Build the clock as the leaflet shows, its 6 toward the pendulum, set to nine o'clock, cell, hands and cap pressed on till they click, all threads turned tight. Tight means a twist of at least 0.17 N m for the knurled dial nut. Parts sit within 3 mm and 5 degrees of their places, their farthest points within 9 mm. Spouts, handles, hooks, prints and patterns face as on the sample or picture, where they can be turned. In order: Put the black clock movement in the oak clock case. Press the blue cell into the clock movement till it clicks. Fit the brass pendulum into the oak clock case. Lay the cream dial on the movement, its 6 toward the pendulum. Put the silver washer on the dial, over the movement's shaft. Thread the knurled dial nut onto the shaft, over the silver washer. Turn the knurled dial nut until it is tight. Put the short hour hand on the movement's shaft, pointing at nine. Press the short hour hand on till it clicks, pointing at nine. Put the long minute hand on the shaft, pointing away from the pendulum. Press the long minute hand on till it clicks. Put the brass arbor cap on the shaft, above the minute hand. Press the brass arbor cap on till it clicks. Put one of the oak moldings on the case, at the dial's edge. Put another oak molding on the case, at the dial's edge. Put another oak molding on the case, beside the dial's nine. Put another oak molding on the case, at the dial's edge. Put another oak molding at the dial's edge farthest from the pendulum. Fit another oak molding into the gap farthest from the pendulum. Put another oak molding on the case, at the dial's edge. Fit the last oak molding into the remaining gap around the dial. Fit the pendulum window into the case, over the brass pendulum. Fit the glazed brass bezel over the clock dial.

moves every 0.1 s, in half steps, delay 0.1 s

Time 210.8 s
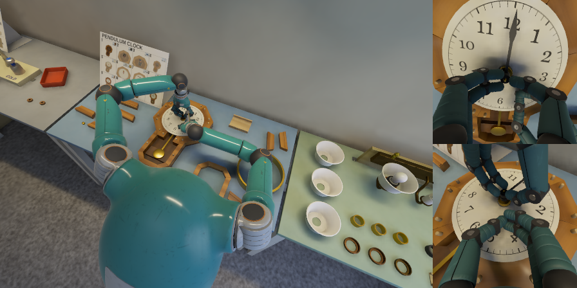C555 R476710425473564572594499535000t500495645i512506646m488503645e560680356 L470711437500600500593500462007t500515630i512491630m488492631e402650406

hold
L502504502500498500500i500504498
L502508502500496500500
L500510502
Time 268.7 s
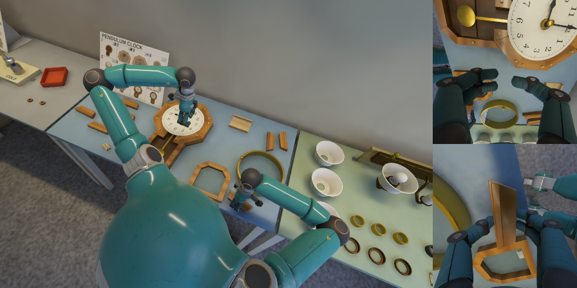C555 R542715324500600500437500422031t500475645i512524646m488524647e604664284 L482676400500600500539500592020t500519629i512482631m488482631e407622393

R500422500
R500436500
R500458500
R500480500
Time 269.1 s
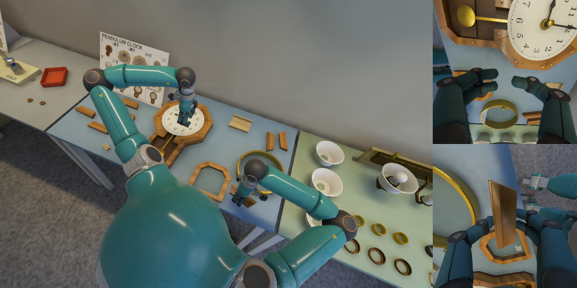C555 R542698324500600500437500422031t500475645i512524646m488524647e605653286 L482676400500600500539500592020t500519629i512482631m488482631e407622393

hold
hold
hold
B501503504
B503507510
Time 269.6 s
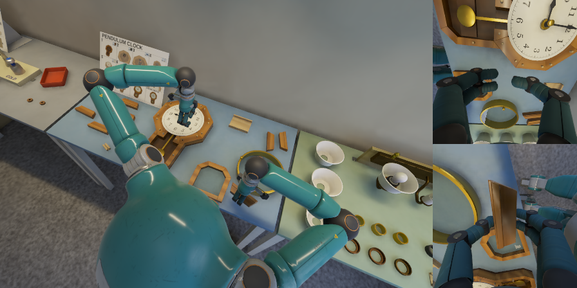C555 R542697324500600500438500422031t500475645i512524646m488524647e604653287 L481676400500600500538500592020t500519629i512482631m488482631e407622393

B505512517
R499498504 B506517524
B508522530
L498500502 B510526535
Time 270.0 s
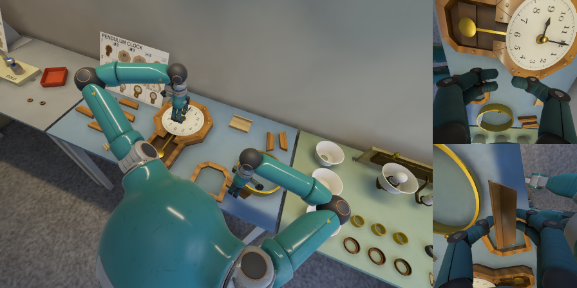C555 R535697335500600500443500418031t500475645i512524646m488524647e600653302 L470676407500600500532500595020t500519629i512482631m488482631e396622394

B511530541
B511533545
B512535548
R498500500 B513536549
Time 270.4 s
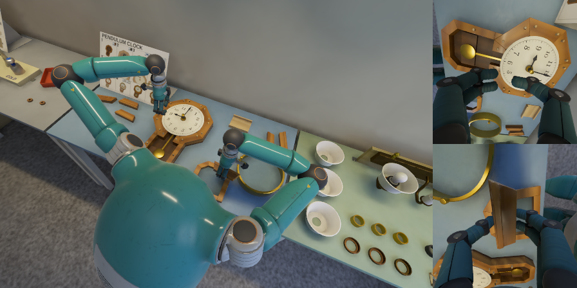C555 R523697353500600500453500412031t500475645i512524646m488524647e593653323 L449676417500600500521500598020t500519629i512482631m488482631e380622396

B513537551
B513537551
B512537550
B512535547
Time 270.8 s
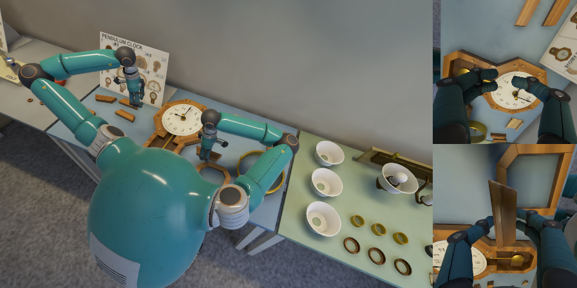C555 R500697377500600500469500405031t500475645i512524646m488524647e572653363 L416676427500600500504500600020t500519629i512482631m488482631e349622394

B511532545
B511529541
B510526537
B508523531
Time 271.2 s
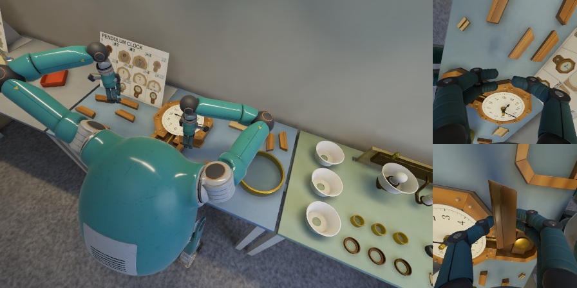C555 R483697390500600500480500402031t500475645i512524646m488524647e558653382 L394676430500600500492500600020t500519629i512482631m488482631e334622390

B506519525
B505513518
B503508511
hold
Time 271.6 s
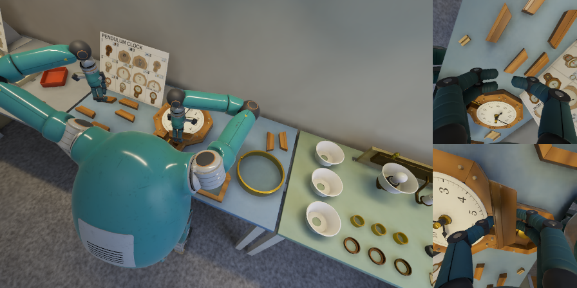C555 R471697397500600500487500401031t500475645i512524646m488524647e544653397 L379676431500600500485500599020t500519629i512482631m488482631e320622386

hold
hold
R509502506500514500500
R518506515500530500500
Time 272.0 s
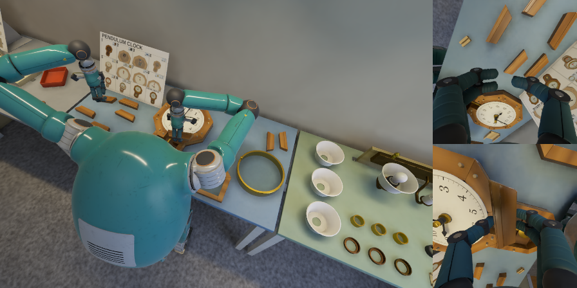C555 R472697397500600500483500401031t500475645i512524646m488524647e545653397 L380676431500600500485500599020t500519629i512482631m488482631e320622386

R532510526500552500500
R543514534500570500500
R550516539500582500500
R554516542500590500500
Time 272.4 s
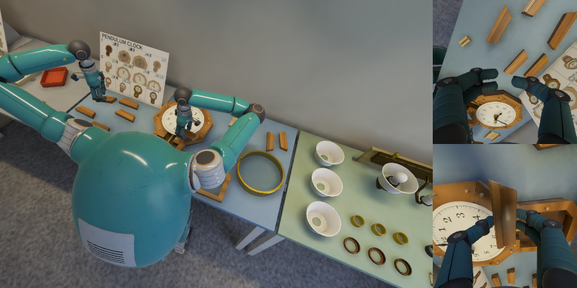C555 R479699403500600500446500416031t500475645i512524646m488524647e551654393 L380676431500600500485500599020t500519629i512482631m488482631e320622386

R556516542500592498500
R556518542500590498500
R556518542500592500500
R556516542500592500500
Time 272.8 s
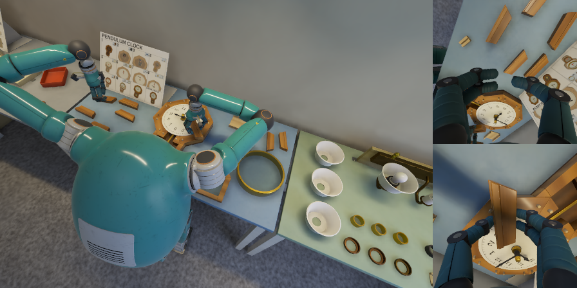C555 R491703413500600500404500470031t500475645i512524646m488524647e559655387 L380676431500600500485500599020t500519629i512482631m488482631e320622386

R552516539500586500500e522498477
R546516536500578500500
R536510528500558498500
R523506518500538498500
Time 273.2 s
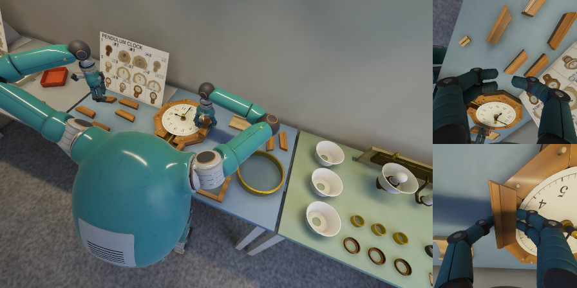C555 R502707421500600500405500531031t500475645i512524646m488524647e564655381 L380676431500600500485500599020t500519629i512482631m488482631e320622386

R513502508502520500500
R504500503502506500500
hold
hold
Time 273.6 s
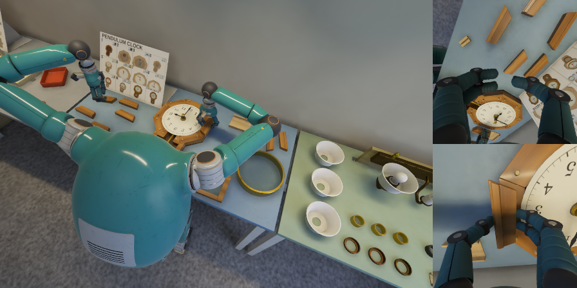C555 R504707423500600501410500544031t500475645i512524646m488524647e565656380 L380676431500600500485500599020t500519629i512482631m488482631e320622386

hold
hold
R498500500
hold
R498500500
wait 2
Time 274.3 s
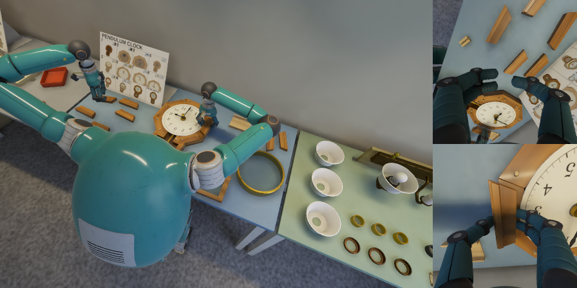C555 R504707423500600501410500543031t500475645i512524646m488524647e565656380 L380676431500600500485500599020t500519629i512482631m488482631e320622386

R496502501
R489504502
R487504502
R491504503
R496510501
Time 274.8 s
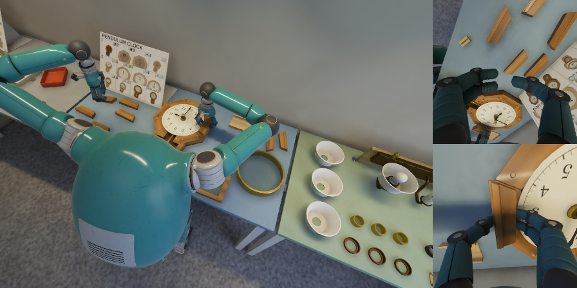C555 R502708423500600501410500543031t500475645i512524646m488524647e564656382 L380676431500600500485500599020t500519629i512482631m488482631e320622386

R498514502500498500500
R500510500t500527489m500478492
hold
hold
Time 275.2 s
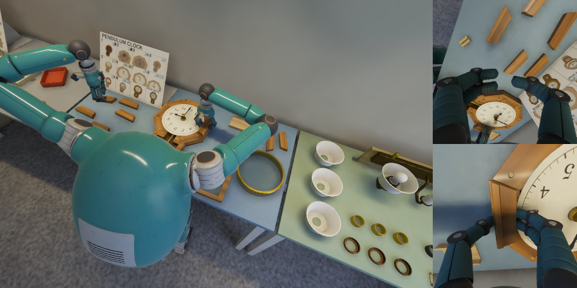C555 R501710423500600501409500542031t500476645i512524646m488524647e563658382 L380676431500600500485500599020t500519629i512482631m488482631e320622386

hold
hold
R500508498
R500514498
hold
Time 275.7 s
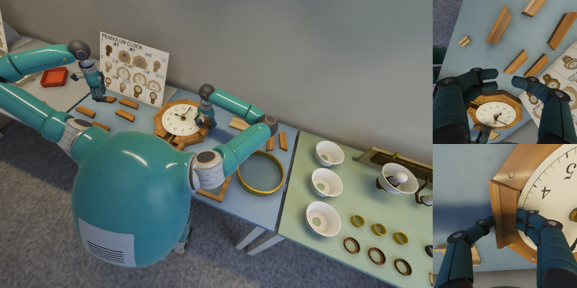C555 R502711423500600501409500542031t500476645i512524646m488524647e563658382 L380676431500600500485500599020t500519629i512482631m488482631e320622386

R500504500
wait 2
Lt500502502i500498502m500498502
Lt500514512i500486511m500487511
Lt500533518i500466517m500466517
Lt500547514i500457514m500457514
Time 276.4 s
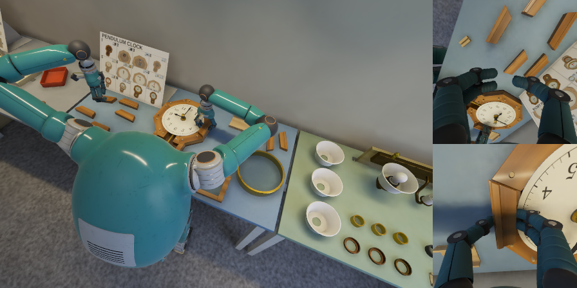C555 R501712423500600501409500542031t500475645i512524646m488524647e563659382 L380676431500600500485500599035t500527637i512474638m488474638e320622386

Lt500541505i500462506m500462506
Li500478500
Lt500511498i500487498m500487498
hold
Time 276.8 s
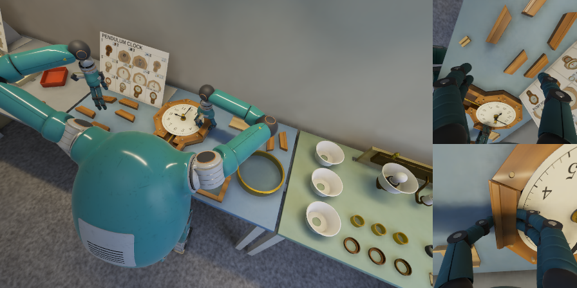C555 R501712423500600501409500542031t500475645i512524646m488524647e563659382 L380676431500600500485500599124t500572647i512431648m488431648e320622386

Lt500502499
Rt500514496i500489497m500489497 L501506506500502500500t500492499i500508499m500508499
R500502498t500499500i500499500m500499500 L503514517500506500500t500488500i500511500m500511500
Rt500498500i500501500m500501500 L509530532500514500500t500489499i500510499m500511499
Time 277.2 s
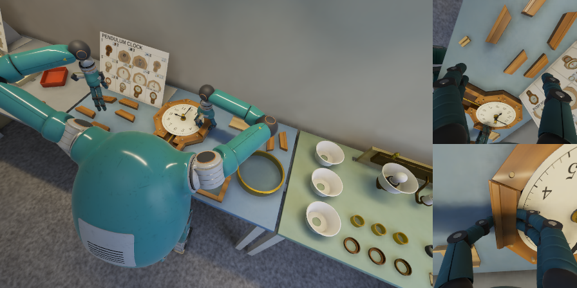C555 R501712423500600501409500542032t500475645i512524646m488524647e563659382 L380676431500600500486500599126t500573646i512429647m488429647e320623386

R500502500t500497500i500502500m500502500 L514546551500522500500t500491499i500510499m500511499
Rt500497500i500503500m500503500 L517562568500528500500t500493500i500511500m500511500
Rt500494500i500506500m500507500 L517572578500530502500t500494500i500512500m500512500
R500500500t500495500i500507500m500507500 L519576580502534502500t500494500i500512500m500513500
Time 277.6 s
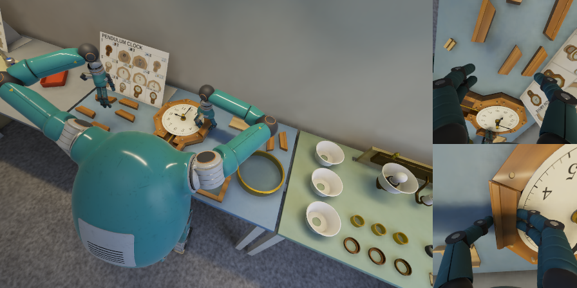C555 R501712423500600501409500542038t500471646i512527647m488527647e563659382 L383688444501600500504500600096t500558646i512445647m488446646e324641402

R500498500t500497500i500507500m500507500 L522576583502536500500t500493500i500512500m500512500
R500490500m500505500 L519572580502532500500t500493500i500512500m500512500
R500476502i500501500m500501500 L516566572502530502500t500492500i500512500m500510500
R509466493i500498500m500499500 L512552557502524500500t500491500i500505500m500505500
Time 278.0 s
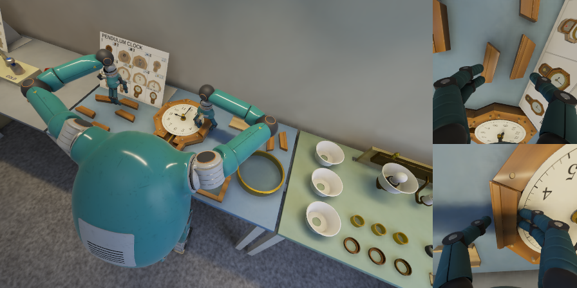C555 R502710423500600501409500542049t500468646i512534647m488534647e563657382 L387704461500600499528501596073t500551646i512460647m488460647e332656414

R528460476500496500500m500498500 L509536540502516500500t500490500i500505500m500504500
R549454462500492500500 L506518523502510500500t500491500
R566452448500492500500 L503506509t500500499i500501500m500501500
R575452440498490500500 Lt500492499i500508499m500508499
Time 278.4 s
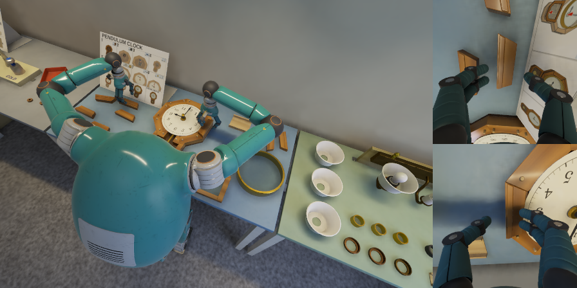C555 R509701417500600501408500539047t500468646i512532647m488532647e571651372 L388711469500600500539500592057t500540646i512465647m488465647e336660417

R578452438498488500500e553452404 Lt500497500i500501500m500501500
R580452439498488500500e544448398 Lt500495500
R577452440498490500500e534446394 Li500497500
R577452440498490500500e525448389
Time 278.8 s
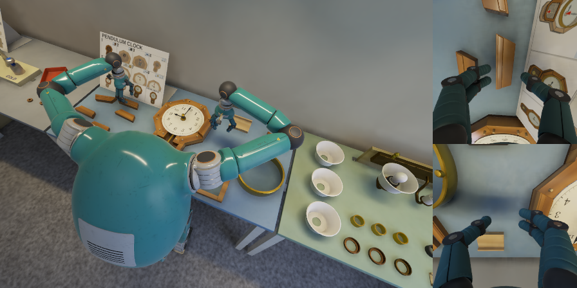C555 R526690404500600500405500531047t500468646i512532647m488532647e581640350 L388711469500600500539500592051t500536645i512467647m488467646e336660417

R577452440500490500500
R575456442500490500500
R568458449498490500500
R554466459498492500500
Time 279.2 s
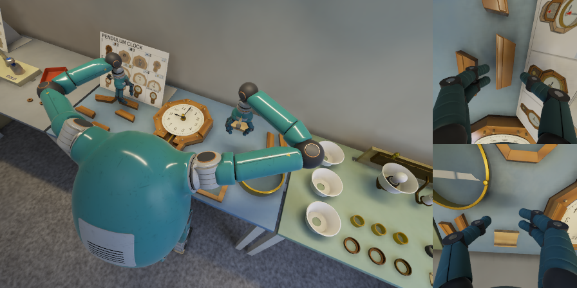C555 R543680391500600501403500524047t500468646i512532647m488532647e582629326 L388711469500600500539500592052t500535645i512466646m488467647e336660417

R537478472
R521488483500498500500
hold
hold
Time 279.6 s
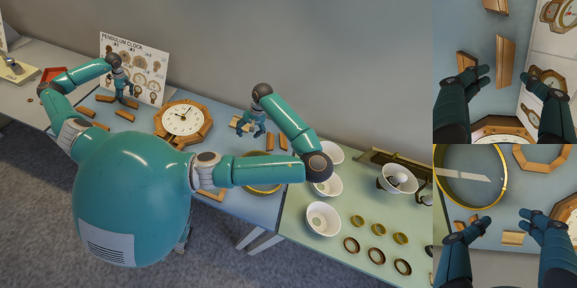C555 R550676385500600501402500521047t500468646i512532647m488532647e580624318 L388711469500600500539500592052t500535645i512466646m488467647e336660417

hold
hold
hold
R502500500 L498498502
R502500502
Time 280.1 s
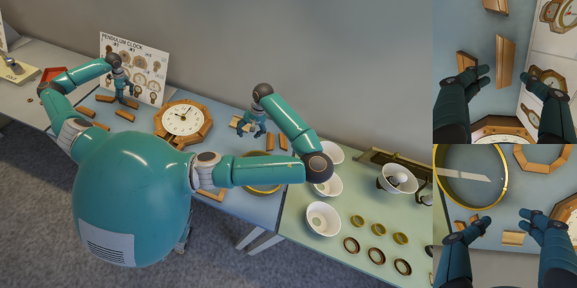C555 R550676385500600500402500521047t500468646i512532647m488532647e581625318 L388711469500600500539500592052t500535645i512466646m488467647e336660417

hold
hold
hold
L498516500500502500500
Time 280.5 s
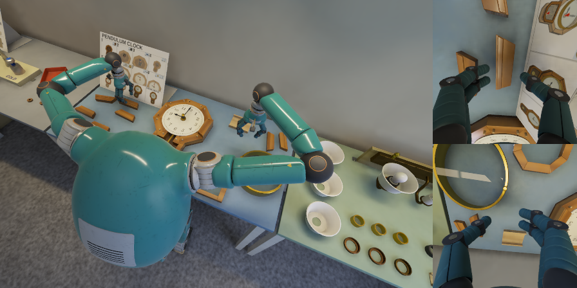C555 R550676386500600500402500521047t500468646i512532647m488532647e581625318 L388711469500600500539500592052t500535645i512466646m488467647e336660417

L498532500
L498538500500502500500
L498534500500502500500
L498530500
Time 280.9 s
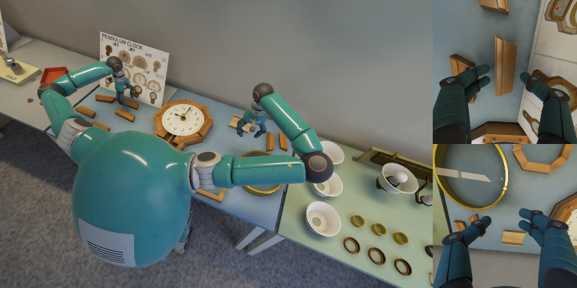C555 R550676386500600500402500521047t500468646i512532647m488532647e581625318 L388718469500600500540500592052t500535645i512466646m488467647e335663416

L498526500t500496500i500504500m500504500
L500516500i500505500m500505500
Lt500496500m500505500
Lt500495500i500505500m500505500
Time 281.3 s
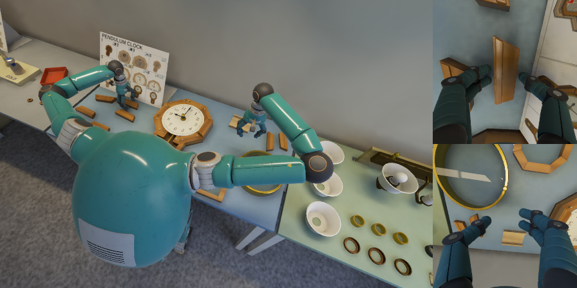C555 R550676386500600500402500521047t500468646i512532647m488532647e581625318 L387722469500600500540500592045t500532645i512469646m488470647e335664416

L500500500i500505500m500505500
Lt500496500i500505500m500505500
Lt500496500i500505500m500505500
Lt500496500i500505500m500505500
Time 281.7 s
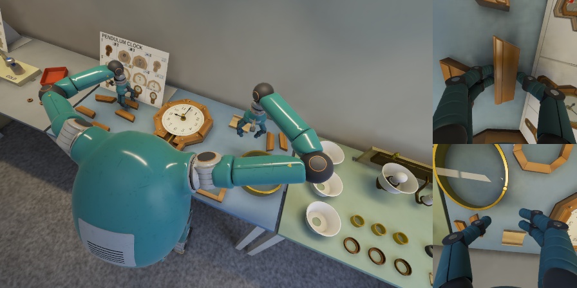C555 R550676386500600500402500521047t500468646i512532647m488532647e581625318 L387722469500600500540500592036t500528645i512475647m488475647e335664416

Lt500496499i500503499m500503499
L500498500t500486496i500510497m500510497
L500486500t500476491i500517494m500517494
L500470500t500473489i500519493m500520493
L500448500i500521493m500521492
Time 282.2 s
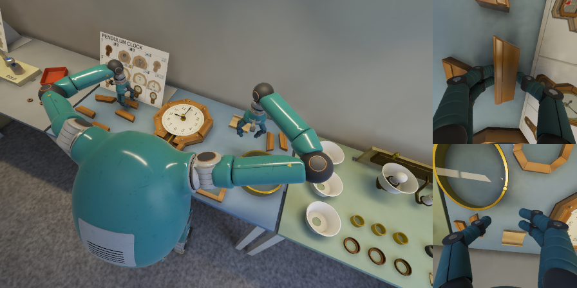C555 R550676386500600500402500521047t500468646i512532647m488532647e581625318 L387718469500600500540500591032t500525645i512476646m488476646e335663416

L500428498500502500500
L507410495500516500500
L514406490500534500500
L525432486500558500500
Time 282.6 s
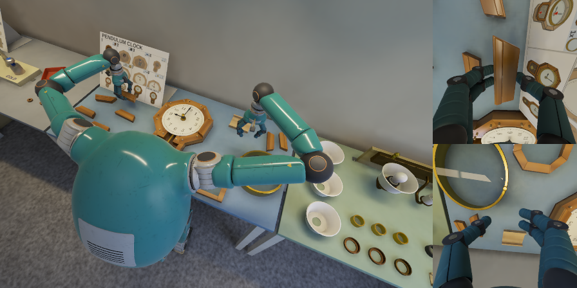C555 R550676386500600500402500521047t500468646i512532647m488532647e581625318 L389700468500600500552499586031t500525645i512476646m488477646e336656417

L534468481498578502500
L538490478498586502500
L538496478500588500500e509486508
L536496478500590500500e509480508
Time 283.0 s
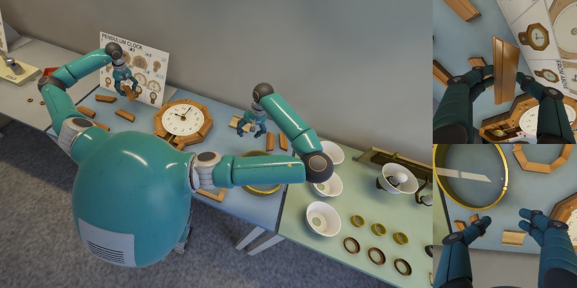C555 R550676386500600500402500521047t500468646i512532647m488532647e581625318 L397696464500600500592500539031t500525645i512476646m488477646e339654420

L536496478500590500500e509490508
L539498476498588500500
L538498478500588500500
L536496478500590500500e514498511
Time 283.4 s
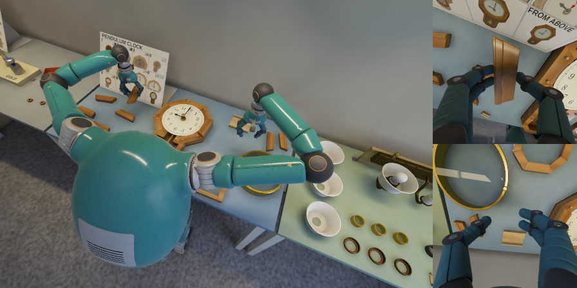C555 R550676386500600500402500521047t500468646i512532647m488532647e581625318 L404695459500600500598500481031t500525645i512476646m488477646e341653422

L536496478500588500500e516486511
L540496479500588500500e520490514
L548498482498586500500
L572500496498578500500e555502534
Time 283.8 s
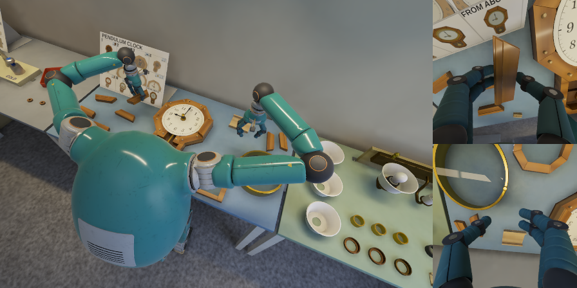C555 R550676386500600500402500521047t500468646i512532647m488532647e581624318 L412695455500600500565500424031t500525645i512476646m488477646e345651425

L593500514500562500500e580494542
L606502531500536500500e600498546
L611504541500514500500
L608506545
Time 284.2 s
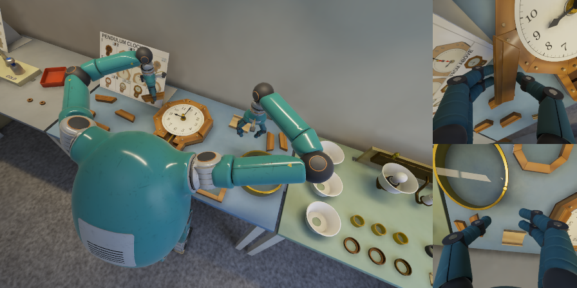C555 R550676386500600500402500521047t500468646i512532647m488532647e581625318 L436696460500600499532499405031t500525645i512476646m488477646e368652435

L606504547
L604516544
L594528541
L556546526
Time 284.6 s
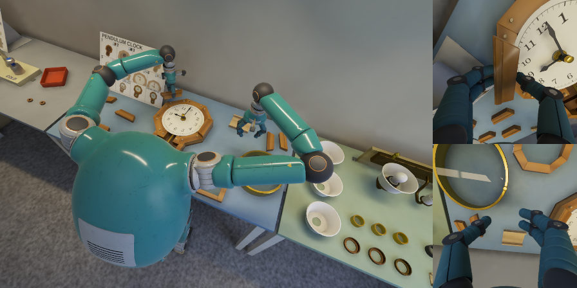C555 R550676386500600500402500521047t500468646i512532647m488532647e581625318 L458699470500600499532499405031t500525645i512476646m488477646e392653439

L516558513
L488544510502498498500
L478520508
L485506505
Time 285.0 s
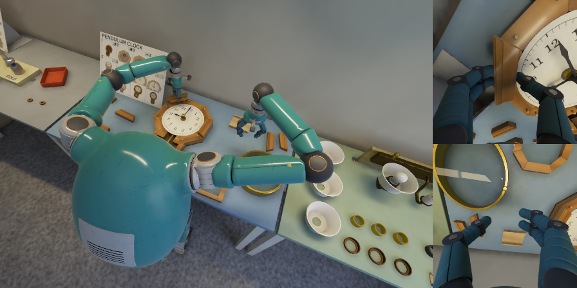C555 R550676386500600500402500521047t500468646i512532647m488532647e581625318 L459707472500600499532499405031t500525645i512476646m488477646e394656438

hold
hold
hold
L501502496
L501506492
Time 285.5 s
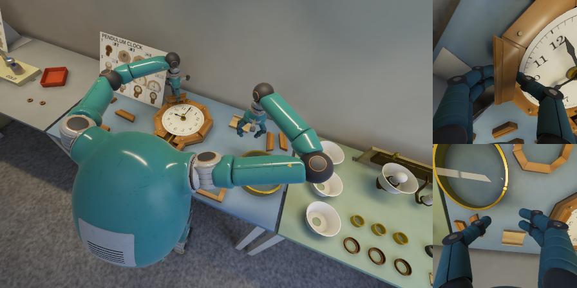C555 R550676386500600500402500521047t500468646i512532647m488532647e581625318 L458708472500600500532500405031t500525645i512476646m488477646e392657438

L504508490
L504508490
L503510494
L500514498
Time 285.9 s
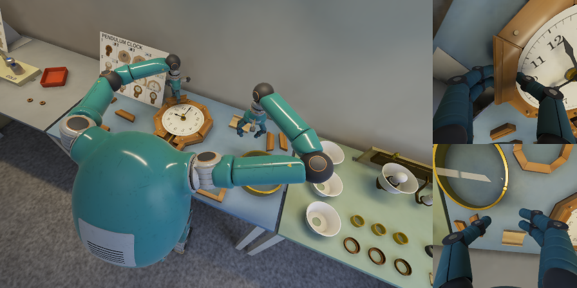C555 R550676386500600500402500521047t500468646i512532647m488532647e581625318 L459710470500600500532500405031t500525645i512476646m488477646e392658438

hold
L500504500
hold
hold
L500506500
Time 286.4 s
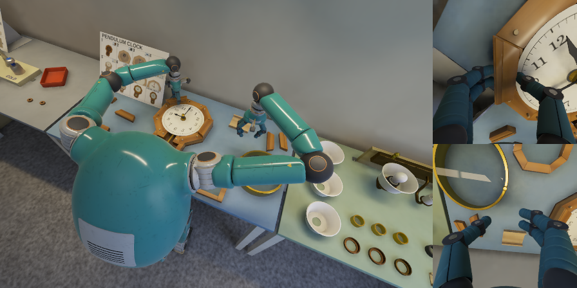C555 R550676386500600500402500521047t500468646i512532647m488532647e581625318 L458712470500600500532500405031t500525645i512476646m488477646e392659438

L498512500
L498510500
hold
hold
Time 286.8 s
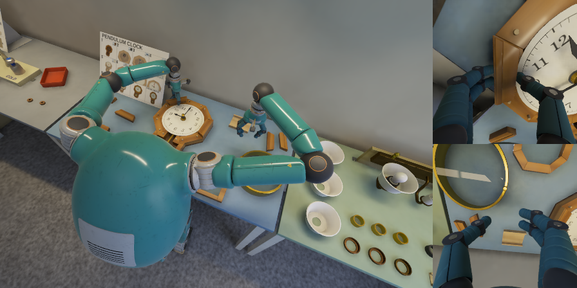C555 R550676386500600500402500521047t500468646i512532647m488532647e581625318 L458713470501600500532500405031t500525645i512476646m488477646e391659438

Lt500487496i500511497m500511497
R500500500 L500502502t500500501i500501500m500501500
Lt500501500i500499500m500499500
L498502500t500502500i500497500m500497500
Lt500503499i500496500m500496500
Lt500505500i500494500m500494500
L500498500t500506500
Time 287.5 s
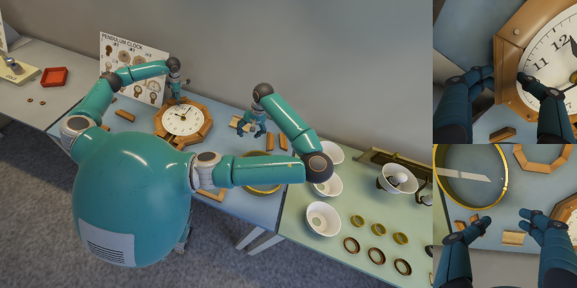C555 R550676386500600500402500521047t500468646i512532647m488532647e581625318 L458713470500600500532500405039t500529645i512473646m488473646e391660438

L500494500t500506500
L502482500t500502500m500498500
L500466500
L498442498t500498500
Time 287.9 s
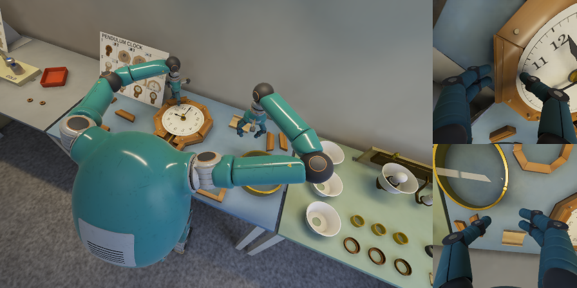C555 R550676386500600500402500521047t500468646i512532647m488532647e581625318 L458710470500600500532500405048t500534645i512469646m488469647e391658438

L496426487t500501500i500497500m500497500
L482438454
L463460423500496500500e438472497
L441480417500474500500e418476492
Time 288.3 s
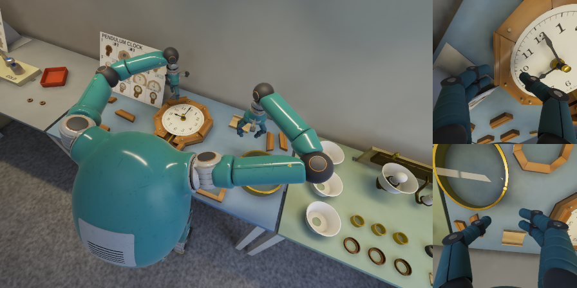C555 R550676386500600500402500521047t500468646i512532647m488532647e581625318 L456697463500600500533500405051t500535645i512467646m488467646e384651438

L425490428498450500500
L418502455498430500500
L418504482498418500500
L418504492498414500500
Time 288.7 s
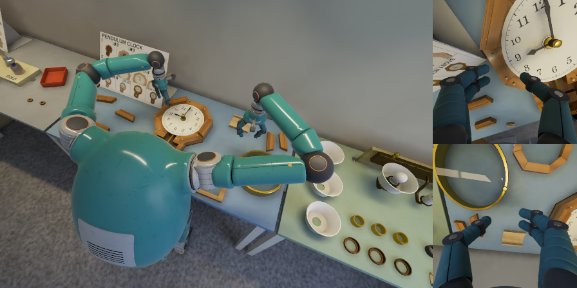C555 R550676386500600500402500521047t500468646i512532647m488532647e581624318 L442695451500600501561500421051t500535645i512466646m488466646e370649436

L420504492498414500500
L418504492498412500500
L418504494500412500500
L420504494500414500500e430478457
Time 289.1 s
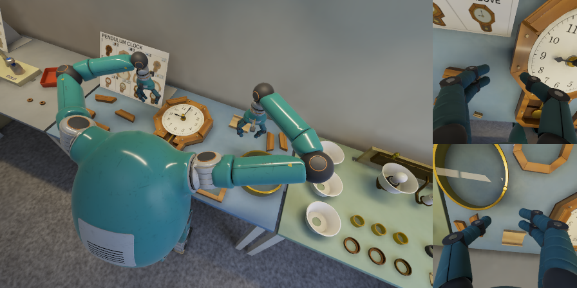C555 R550676386500600500402500521047t500468646i512532647m488532647e581624318 L424696449500600500597500475052t500535645i512466646m488466646e353648429

L420504494500414500500e435474454
L418504494500414500500e436476448
L418504492498414500500e440474445
L420508494500412500500e443478441
